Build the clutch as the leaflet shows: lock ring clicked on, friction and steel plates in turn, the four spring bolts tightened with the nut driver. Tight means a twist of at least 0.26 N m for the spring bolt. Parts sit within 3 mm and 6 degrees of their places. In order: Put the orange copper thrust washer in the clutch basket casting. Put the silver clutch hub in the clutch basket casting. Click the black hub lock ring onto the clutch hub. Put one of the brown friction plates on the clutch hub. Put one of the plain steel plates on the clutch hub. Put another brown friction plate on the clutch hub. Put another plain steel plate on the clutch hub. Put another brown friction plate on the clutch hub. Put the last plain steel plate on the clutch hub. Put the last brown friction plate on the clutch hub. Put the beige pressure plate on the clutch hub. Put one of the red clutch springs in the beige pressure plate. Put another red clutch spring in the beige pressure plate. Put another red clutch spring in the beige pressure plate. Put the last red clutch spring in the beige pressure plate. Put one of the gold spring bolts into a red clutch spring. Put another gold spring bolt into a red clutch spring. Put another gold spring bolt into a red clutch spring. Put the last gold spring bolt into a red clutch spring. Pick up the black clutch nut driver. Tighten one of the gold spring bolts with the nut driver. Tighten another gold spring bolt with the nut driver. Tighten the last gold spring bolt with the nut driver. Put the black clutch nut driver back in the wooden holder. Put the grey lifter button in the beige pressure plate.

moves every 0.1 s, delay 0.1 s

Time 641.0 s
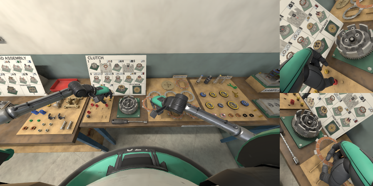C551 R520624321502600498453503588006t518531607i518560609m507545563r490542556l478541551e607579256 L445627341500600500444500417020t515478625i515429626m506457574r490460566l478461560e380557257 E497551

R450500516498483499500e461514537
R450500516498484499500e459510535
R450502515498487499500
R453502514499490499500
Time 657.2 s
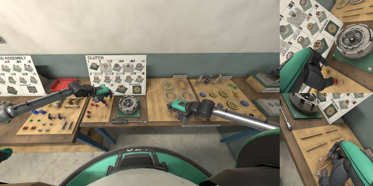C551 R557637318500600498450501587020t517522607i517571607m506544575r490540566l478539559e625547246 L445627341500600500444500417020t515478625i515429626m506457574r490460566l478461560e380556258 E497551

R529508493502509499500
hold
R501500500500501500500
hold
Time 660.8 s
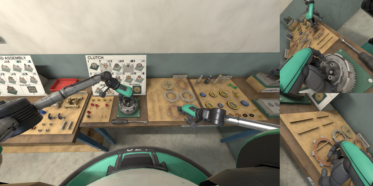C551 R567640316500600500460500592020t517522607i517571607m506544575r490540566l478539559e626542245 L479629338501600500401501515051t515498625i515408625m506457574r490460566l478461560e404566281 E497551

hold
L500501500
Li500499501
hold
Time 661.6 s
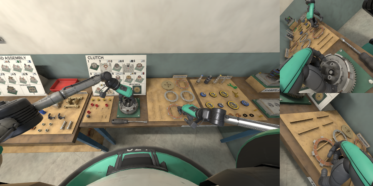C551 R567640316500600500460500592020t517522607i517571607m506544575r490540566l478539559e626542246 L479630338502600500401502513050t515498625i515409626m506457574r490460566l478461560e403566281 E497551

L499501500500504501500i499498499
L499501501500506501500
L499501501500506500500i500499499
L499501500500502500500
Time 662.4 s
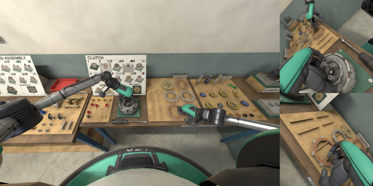C551 R567640316500600500460500592020t517522607i517571607m506544575r490540566l478539559e626542245 L479628338501600500401501514048t515497625i515410625m506457574r490460566l478461560e403566281 E497551

L485490501500484501500t500491500i500510500
L481497501499481501500t500490500
L480498501500480500500t500491500i500505500
L480498501500480500500t500499499i500505499
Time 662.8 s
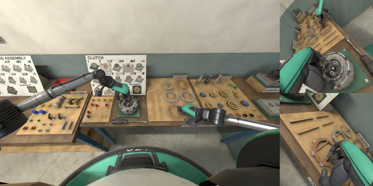C551 R567640316500600500460500592020t517522607i517571607m506544575r490540566l478539559e626542245 L473623339501600500400501494029t515485625i515424626m506457574r490460566l478461560e396562277 E497551

L480499501500481500500t501485497i502521496m500500498r500499498l501499498
L480499502500481501500t500498500i500502500m500500501r500499500l501500500
L479498502500480501500t501487498i501511498m500500499r500500499l501500499
L479498501499480500500t500504501i499491501m500500502r500500501l500500501
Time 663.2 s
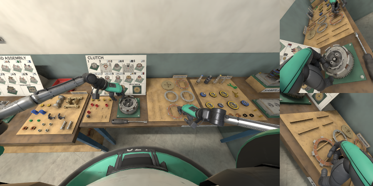C551 R567640316500600500460500592020t517522607i517571607m506544575r490540566l478539559e626542245 L464622340501600500406501466011t515473623i516438624m506457573r490459565l479461559e388559270 E497551

L480499501499480500500t500504501i499494501
L480499502500481501500
L480499502500481501500
L481499502500480501500
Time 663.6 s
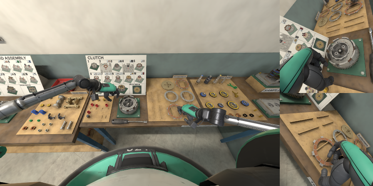C551 R567640316500600500460500592020t517522607i517571607m506544575r490540566l478539559e626542245 L454622340500600500422500437019t515477624i515429625m506457575r490460566l479461560e382556262 E497551

L482502501500481500500
L483511501500484500500
L485519501500487501500
L492515501500493501500
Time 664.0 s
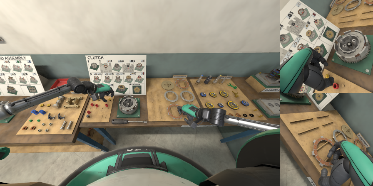C551 R567640316500600500460500592020t517522607i517571607m506544575r490540566l478539559e626542245 L447623341501600500439500421020t515478624i515429626m506457575r490460566l479461560e380555258 E497551

hold
L500500500500500500500
hold
L501498500500499500500t500502500i500498500
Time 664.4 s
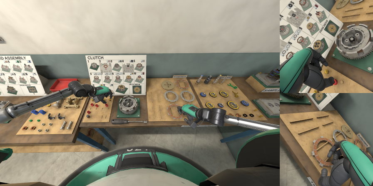C551 R567640316500600500460500592020t517522607i517571607m506544575r490540566l478539559e626542245 L445627341500600499444500417020t515478624i515429626m506457575r490460566l479461560e380556257 E497551

L505489500500495500500t500508500i500492500
L511481499500491500500t500513500i500487500
L514485498500487500500t500517500i500484500e502500505
L517493498500484501500t500514500i500487500
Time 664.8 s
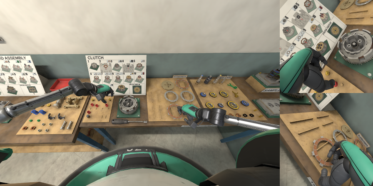C551 R567640316500600500460500592020t517522607i517571607m506544575r490540566l478539559e627542245 L448622341500600500452500412034t515487625i515419626m506457575r490460566l479461560e380556258 E497551

L518498499500482501500
L518500499500482500500
L519500499500482500500
L519500498500482500500
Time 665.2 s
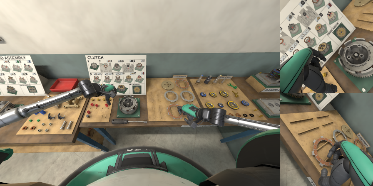C551 R567640316500600500460500592020t517522607i517571607m506544575r490540566l478539559e626542245 L456621340500600500476500403050t515498625i515409626m506457575r490460566l479461560e384560261 E497551

L519500498500482501500
L519500499500482501500
L519500499500482500500
L519501498500482500500
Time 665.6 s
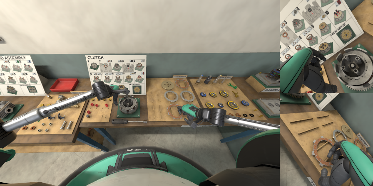C551 R567640316500600500460500592020t517522607i517571607m506544575r490540566l478539559e626542245 L464621340501600500503500400050t515498625i515409626m506457575r490460566l479461560e391568267 E497551

L519501498500482501500
L519500498500482501500
L519500499500482501500
L519501499500482501500e529511514
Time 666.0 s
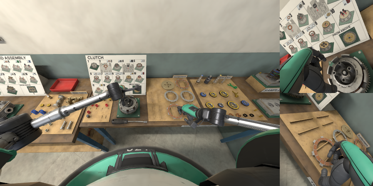C551 R567640316500600500460500592020t517522607i517571607m506544575r490540566l478539559e626542245 L472621339501600500530500405050t515498625i515409626m506457575r490460566l479461560e402575272 E497551

L518505498500483500500
L515508499500485500500
L509507499500491501500
hold
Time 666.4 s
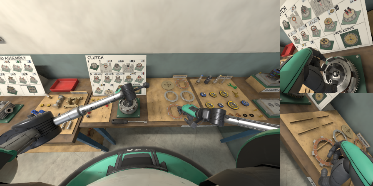C551 R567640316500600500460500592020t517522607i517571607m506544575r490540566l478539559e626542245 L479624339501600500551500414050t515498625i515409626m506457575r490460566l479461560e414580277 E497551

L500500499500500500500
hold
hold
hold
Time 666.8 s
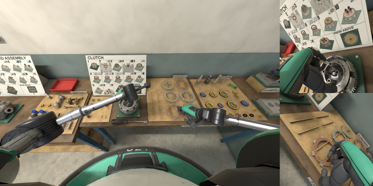C551 R567640316500600500460500592020t517522607i517571607m506544575r490540566l478539559e627542245 L479624338500600501552500415050t515498625i515409626m506457575r490460566l479461560e416581277 E497551

L499508500501500499500
L498515500502500499500
L497513500502500499500
L499507500
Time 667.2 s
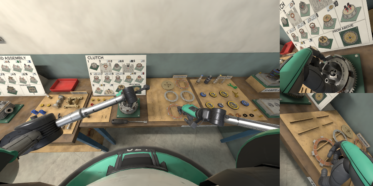C551 R567640316500600500460500592020t517522607i517571607m506544575r490540566l478539559e626542245 L479628339501600502552501414050t515498625i515409626m506457575r490460566l479461560e415581276 E497551

hold
L501502499
L501502500
L501502500
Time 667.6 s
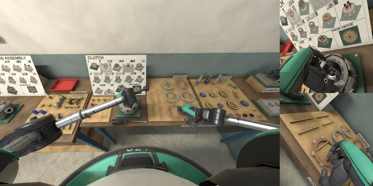C551 R567640316500600500460500592020t517522607i517571607m506544575r490540566l478539559e626542245 L479629338502600503552501414050t515498624i515409626m506457575r490460566l479461560e415582275 E497551

hold
hold
L497487500500501500500t500498500i500501500
L494477500500504500500t500492500i500507500
